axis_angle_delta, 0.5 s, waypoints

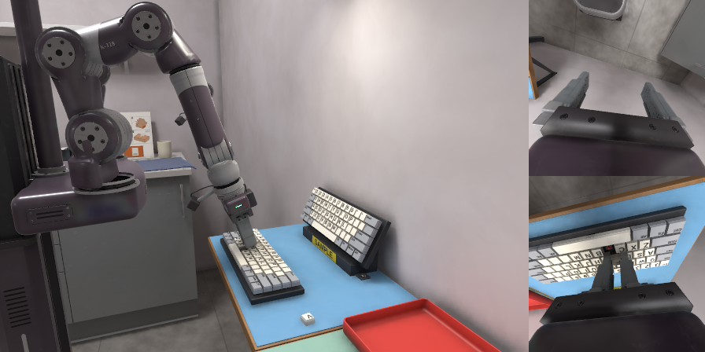R 349 -271 46, 30 -3 -95, 13 99 1, 17. L 382 178 177, 0 0 -100, 0 100 0, 94. Base. Camera 67 -954 369, 42 88 -22, 90 -44 -2

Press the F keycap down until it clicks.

right position: 0.0 0.0 0.3; rotation: 0.07 1.00 0.00 2.6; gripper: 3.2
left position: 0.0 0.0 0.0
base: 0.0 0.0 0.0
